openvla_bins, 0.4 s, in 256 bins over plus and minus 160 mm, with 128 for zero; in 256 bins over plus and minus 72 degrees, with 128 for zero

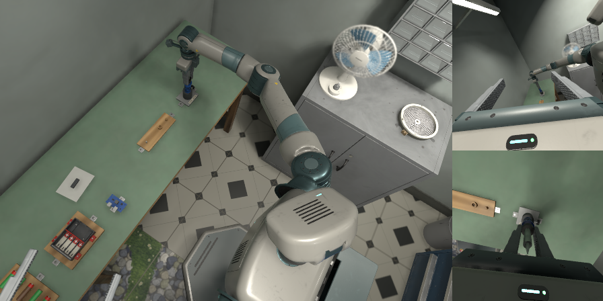R -177 -334 1380, -13 40 91, 44 -80 41, 31. L -255 200 496, 24 -84 48, 86 41 29, 128. Base. Camera 2094, 13 -40 -91

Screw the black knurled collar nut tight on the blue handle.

127 128 128 117 161 203 2 128 128 128 128 128 128 255 128 128 128
